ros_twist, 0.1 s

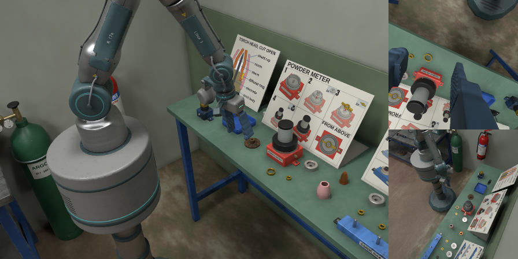R 399 -230 235, 12 0 -99, -5 100 -1, 66. Camera -317 -992 1006, 48 65 -59, 76 -64 -11

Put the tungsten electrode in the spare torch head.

twist: {linear: {x: 0.152, y: 0.173, z: -0.056}, angular: {x: -0.06, y: -0.15, z: 0.07}}
gripper: {position: 0.038}
